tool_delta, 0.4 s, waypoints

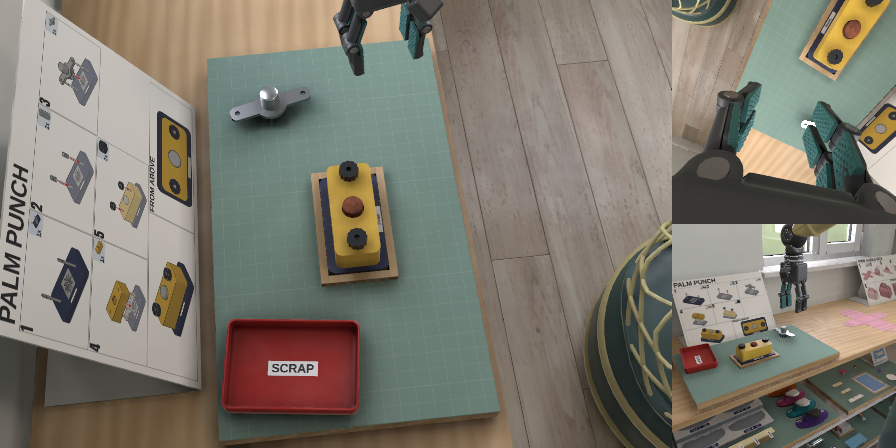R 35 740 612, 1 100 0, -95 1 -31, 60. Camera 964, -2 89 45, 100 3 0

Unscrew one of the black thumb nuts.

R542542542499501591500
